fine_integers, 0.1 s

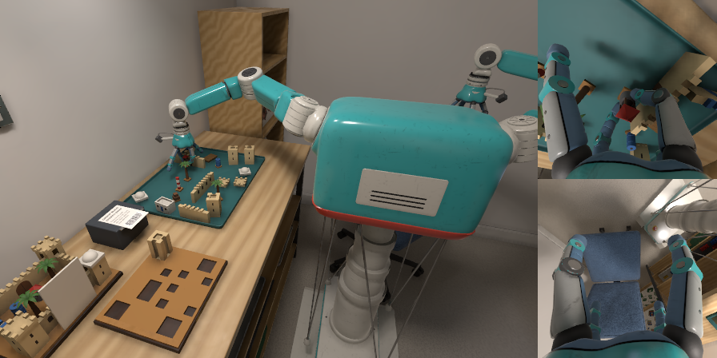R 345 -240 260, 0 0 -100, 0 100 0, 126, tips 0 -73 123, 72 0 123, 0 72 123, -72 0 123. L 140 749 51, 0 1 -100, 29 96 1, 15, tips 0 15 123, 89 0 114, 0 -14 122, -89 0 115. Base. Camera -759 158 632, 81 22 -54, 27 -96 1
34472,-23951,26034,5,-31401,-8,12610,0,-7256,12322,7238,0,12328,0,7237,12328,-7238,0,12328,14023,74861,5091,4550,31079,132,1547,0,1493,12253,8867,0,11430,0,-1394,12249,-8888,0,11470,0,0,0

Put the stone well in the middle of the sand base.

34451,-23957,26044,4,-31406,-13,12610,0,-7253,12323,7235,0,12329,0,7235,12329,-7235,0,12329,12574,74242,9946,3848,31188,129,59,0,703,11844,8263,0,11829,0,-222,11603,-8421,0,11736,1,-1,1
